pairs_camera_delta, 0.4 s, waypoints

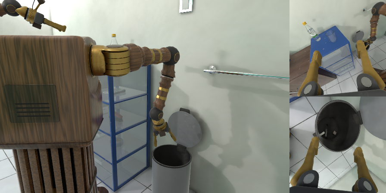R 116 259 1038, 27 81 52, 96 -29 -4, 100. L -431 -352 923, 77 22 60, 53 30 -79, 100. Camera 994, 0 -97 -26

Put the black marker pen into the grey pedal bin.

R: position x=-11 y=-15 z=-17 rotation rx=-0.3 ry=+0.1 rz=-0.1 | L: position x=+0 y=+0 z=+0
